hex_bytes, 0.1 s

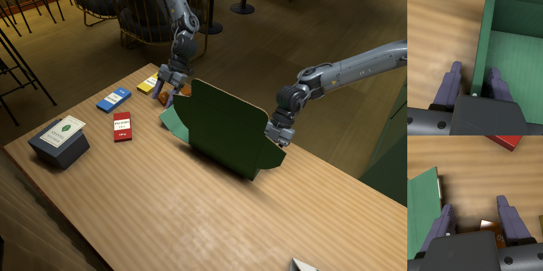R -127 631 697, -40 81 -44, -82 -9 57, 58. L 227 650 450, -27 82 -50, -82 8 57, 38. Base. Camera 678, 3 77 64, 100 -5 0

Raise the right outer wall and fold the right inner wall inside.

8287717C880080080060E80080080080080080098E800800800
